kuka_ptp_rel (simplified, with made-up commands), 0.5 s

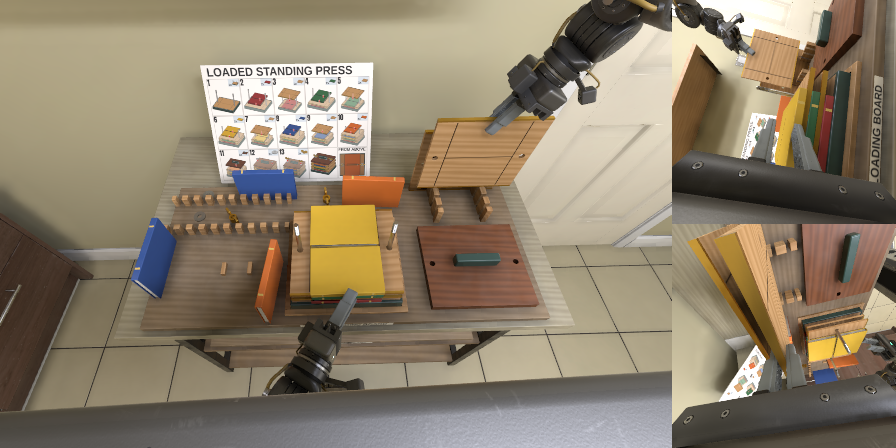R joints 100 40 -112 63 -66 39 31, 628 -345 278, 1 46 -89, -100 3 0, 8. L joints 8 17 -97 104 63 -4 -84, 341 -43 118, 84 -54 0, 0 0 -100, 23. Torso joints 859. Base. Camera 121 -4 722, 55 -3 -84, -6 -100 0

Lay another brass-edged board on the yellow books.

R: PTP_REL {A1 0.94, A2 2.74, A3 1.91, A4 5.23, A5 -0.91, A6 -2.17, A7 2.14}
R: GRIP(0.0)
L: PTP_REL {A1 -1.19, A2 0.06, A3 -0.40, A4 0.48, A5 0.51, A6 0.92, A7 -1.06}
